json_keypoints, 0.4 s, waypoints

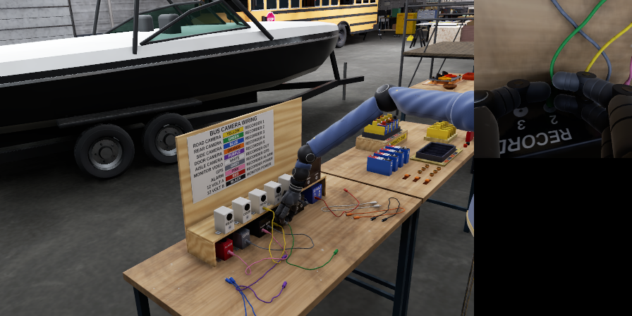R 822 -561 31, 29 13 -95, 43 86 26, 2, tips 0 -14 159, 15 8 160, -15 12 161. Base. Camera 553 1134 1012, 26 -90 -35, -97 -26 -5
{"arm": {"points": [787.4, -577.1, 144.8, 817.6, -570.5, 28.3, 827.1, -551.4, 34.0], "thumb": [0.0, -14.3, 159.1], "index": [15.2, 8.4, 159.8], "middle": [-15.2, 12.3, 161.1]}, "base": [0.0, 0.0, 0.000]}

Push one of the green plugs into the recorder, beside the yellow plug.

{"arm": {"points": [791.0, -579.2, 145.5, 821.8, -571.8, 29.4, 830.4, -554.5, 34.5], "thumb": [0.0, 0.6, 149.9], "index": [15.2, -1.8, 153.5], "middle": [-15.2, -1.5, 153.9]}, "base": [0.1, 0.0, 0.000]}
